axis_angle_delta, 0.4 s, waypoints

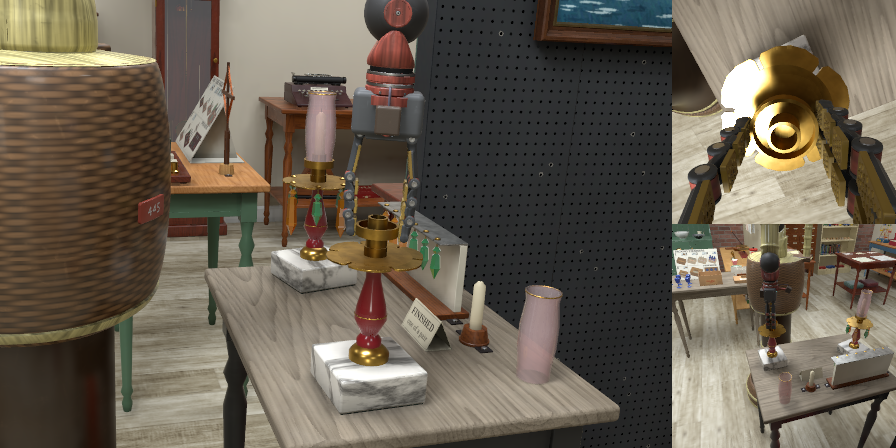R 474 135 252, -2 0 -100, 97 23 -1, 58. Base. Camera 683 -864 524, -25 93 -26, 96 27 6

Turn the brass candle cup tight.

position: -0.1 -0.1 -0.1; rotation: 0.00 -0.02 -1.00 33.9; gripper: 5.2
base: 0.0 0.0 0.0
